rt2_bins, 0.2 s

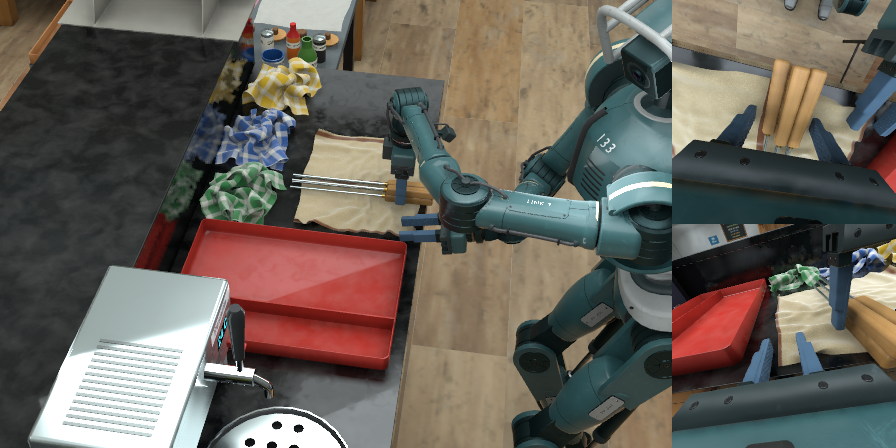R 461 35 14, 98 0 -20, 0 -100 1, 33. L 482 -83 25, 1 0 -100, 0 100 0, 74. Base. Camera 396 1517 1359, 10 -73 -67, -99 -15 1

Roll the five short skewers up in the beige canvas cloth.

0 128 128 127 128 128 128 178 128 128 125 128 128 128 82 128 128 128
